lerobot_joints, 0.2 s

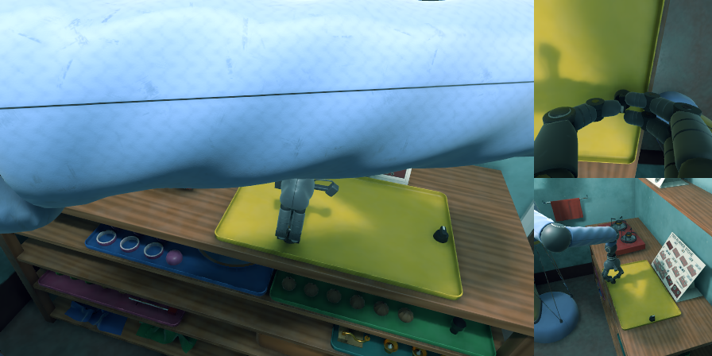R joints 97 64 -121 114 -66 -7 -47, 612 -445 52, 0 1 -100, -100 -9 0, 5, tips 0 -15 159, 15 12 160, -15 12 160. Torso joints 749. Base. Camera 13 -563 677, 75 23 -61, 33 -94 5
{"j1.pos": 97.2, "j2.pos": 64.1, "j3.pos": -121.2, "j4.pos": 114.1, "j5.pos": -65.9, "j6.pos": -6.7, "j7.pos": -47.3, "grip.pos": 3, "thumb_x.pos": 0.0, "thumb_y.pos": -14.6, "thumb_z.pos": 159.0, "index_x.pos": 15.2, "index_y.pos": 12.4, "index_z.pos": 160.3, "middle_x.pos": -15.2, "middle_y.pos": 12.4, "middle_z.pos": 160.3, "t1.pos": 749.5, "forward.pos": 0.0, "left.pos": 0.0, "turn_left.pos": 0.0}

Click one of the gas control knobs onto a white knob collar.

{"j1.pos": 97.0, "j2.pos": 60.2, "j3.pos": -119.5, "j4.pos": 115.6, "j5.pos": -67.5, "j6.pos": -6.5, "j7.pos": -35.8, "grip.pos": 0, "thumb_x.pos": 0.0, "thumb_y.pos": -5.0, "thumb_z.pos": 153.3, "index_x.pos": 15.2, "index_y.pos": 5.2, "index_z.pos": 156.2, "middle_x.pos": -15.2, "middle_y.pos": 5.2, "middle_z.pos": 156.3, "t1.pos": 750.1, "forward.pos": 0.0, "left.pos": 0.0, "turn_left.pos": 0.0}
